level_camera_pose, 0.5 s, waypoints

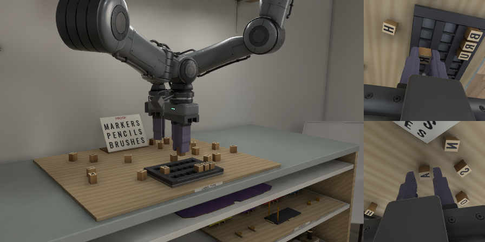R -76 241 1087, 0 100 0, 18 0 98, 29. L -1 224 867, 0 100 0, 61 0 -79, 19. Base. Camera 296, 0 17 98, 100 0 0
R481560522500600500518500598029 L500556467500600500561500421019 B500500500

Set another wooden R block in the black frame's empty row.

R481565522 L500564467500600500561500421009
